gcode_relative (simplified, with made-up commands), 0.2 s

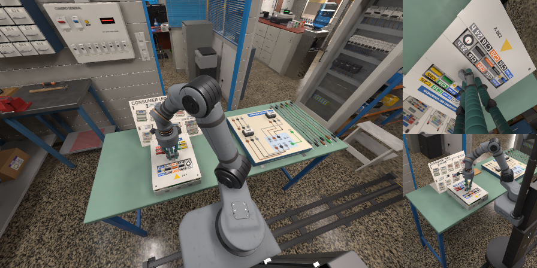R 470 166 95, 0 0 -100, -100 2 0, 25. Base. Camera 16 145 736, 65 -21 -73, -30 -95 0

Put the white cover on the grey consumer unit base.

G91 G1 X-0.3 Y0.3 Z-5.1 A0.0 B0.0 C0.0 S11.5
